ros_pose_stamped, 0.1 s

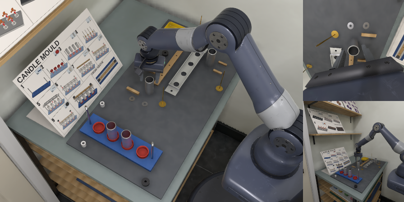R 608 -7 101, 0 0 -100, 88 48 0, 52. Base. Camera 102 642 1166, 34 -44 -83, -79 -62 1
pose: {position: {x: 0.6080, y: -0.0074, z: 0.1007}, orientation: {x: 0.510, y: 0.860, z: 0.000, w: 0.000}}
gripper: {position: 0.0520}
base: {forward: 0.0000, left: 0.0000, turn_left: 0.000}

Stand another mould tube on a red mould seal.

pose: {position: {x: 0.6082, y: -0.0076, z: 0.0868}, orientation: {x: 0.510, y: 0.860, z: 0.000, w: 0.001}}
base: {forward: 0.0000, left: -0.0001, turn_left: 0.000}
